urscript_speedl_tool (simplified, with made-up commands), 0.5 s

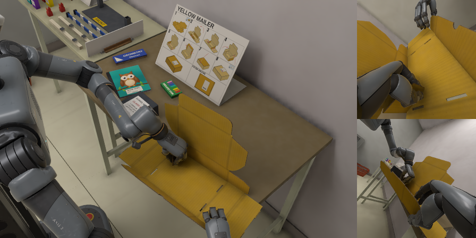R 95 981 488, -6 79 61, -8 -62 78, 37, tips 17 20 124, 26 73 125, 6 74 124, -15 74 121. L -9 994 746, 6 99 14, -91 0 41, 0, tips 17 -30 123, 23 -46 124, 6 -43 123, -14 -43 54. Base. Camera 1833, 0 72 69, 100 0 0

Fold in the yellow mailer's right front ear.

right: speedl(in_tool([-0.026, 0.122, 0.012, 0.00, 0.27, -0.36]), a=5)
right: rq_move(156)
right: set_thumb([0.000, 0.000, 0.000])
right: set_index([0.000, 0.000, 0.000])
right: set_middle([0.000, 0.000, 0.000])
right: set_ring([0.000, 0.000, 0.000])
left: speedl(in_tool([0.000, 0.000, 0.000, 0.00, 0.00, 0.00]), a=5)
left: rq_move(254)
left: set_thumb([0.000, 0.000, 0.000])
left: set_index([0.000, 0.000, 0.000])
left: set_middle([0.000, 0.000, 0.000])
left: set_ring([0.000, 0.000, 0.000])
set_base([0.000, 0.000, 0.000])
